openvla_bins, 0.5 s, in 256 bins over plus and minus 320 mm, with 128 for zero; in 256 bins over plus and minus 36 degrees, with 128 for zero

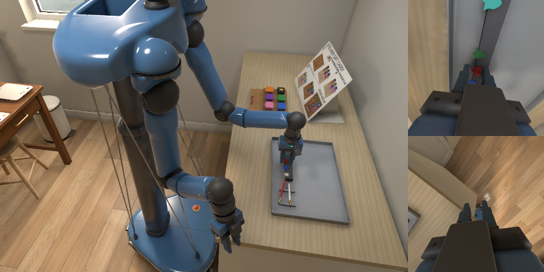R 89 343 932, 20 86 48, -76 44 -47, 28. L 369 106 1318, 1 74 67, 99 9 -12, 32. Base. Camera 1840, -1 -74 -67

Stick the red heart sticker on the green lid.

128 128 128 128 128 128 75 128 128 128 128 128 128 71 128 128 128
